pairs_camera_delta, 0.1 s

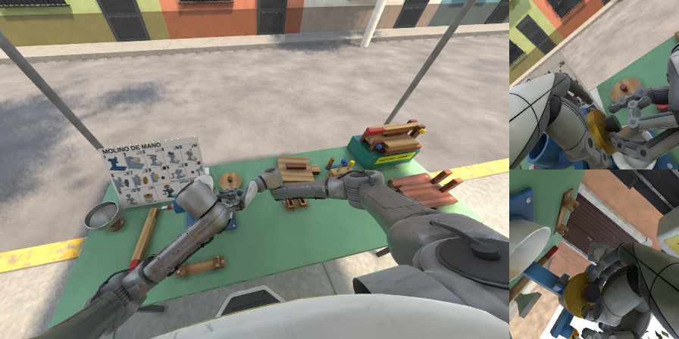R -133 117 681, -100 -5 4, -6 75 -65, 39, tips 14 23 134, 26 78 135, 6 78 135, -11 44 71. L -161 101 653, -2 58 82, 26 79 -56, 62, tips 10 2 134, 16 -105 135, 7 -47 80, -10 -43 71. Base. Head -12 49. Camera 760, 0 -66 -75

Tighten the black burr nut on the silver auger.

R: position x=-1 y=+1 z=-1 rotation rx=-0.1 ry=+0.0 rz=+0.0 grip=-1 thumb thumb_x=+0 thumb_y=+1 thumb_z=+0 index index_x=+0 index_y=+0 index_z=+0 middle middle_x=+0 middle_y=+0 middle_z=+0 ring ring_x=+0 ring_y=+0 ring_z=+0 | L: position x=+0 y=+0 z=+0 grip=-1 thumb thumb_x=+0 thumb_y=+0 thumb_z=+0 index index_x=+0 index_y=+0 index_z=+0 middle middle_x=+0 middle_y=+0 middle_z=+0 ring ring_x=+0 ring_y=+0 ring_z=+0 | head pan=+0.1 tilt=+0.1
